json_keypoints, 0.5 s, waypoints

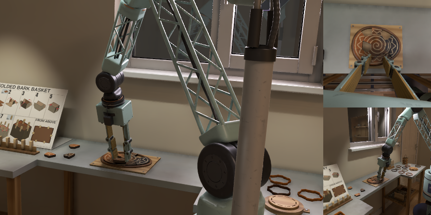R 544 -462 59, -4 -27 -96, -99 12 0, 49. Base. Camera -64 946 586, 29 -93 -21, -95 -31 5
{"arm": {"points": [548.3, -429.4, 173.9, 578.2, -466.3, 58.4, 509.7, -458.4, 58.7]}, "base": [0.0, 0.0, 0.000]}

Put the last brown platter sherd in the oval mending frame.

{"arm": {"points": [549.1, -431.0, 167.1, 577.4, -468.6, 51.9, 512.5, -460.1, 51.8]}, "base": [-0.5, 0.0, 0.000]}
